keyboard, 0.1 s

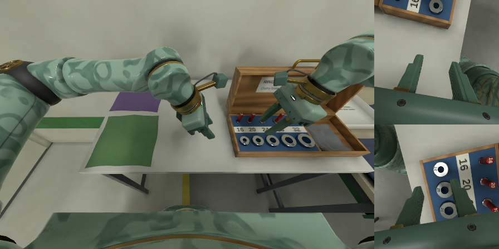R 249 316 225, -28 96 -2, -1 2 100, 42. L 68 316 212, 51 86 0, 1 0 -100, 41. Base. Head 0 54. Camera 480, 0 81 58, 100 0 0

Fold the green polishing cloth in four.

R> a13 r1 w1 L> a19 r2 w1 j1 z5
